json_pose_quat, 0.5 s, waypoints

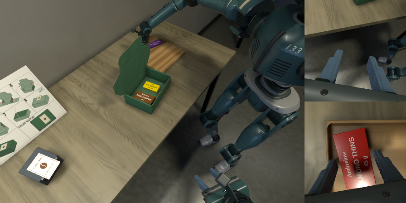R 452 -617 23, 18 -20 -96, -74 -67 0, 66. L 534 273 248, 2 -73 -68, -100 -1 -1, 45. Base. Camera 734 352 863, -20 -54 -81, -93 37 -2
{"right": {"position": [0.452, -0.617, 0.023], "rotation": [0.054, 0.905, -0.403, 0.122], "gripper": 0.066}, "left": {"position": [0.534, 0.273, 0.248], "rotation": [0.276, 0.650, -0.647, 0.287], "gripper": 0.045}, "base": [0.000, 0.000, 0.000]}

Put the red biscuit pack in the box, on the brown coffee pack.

{"right": {"position": [0.452, -0.617, 0.020], "rotation": [0.055, 0.905, -0.403, 0.121], "gripper": 0.063}, "left": {"position": [0.534, 0.273, 0.249]}}
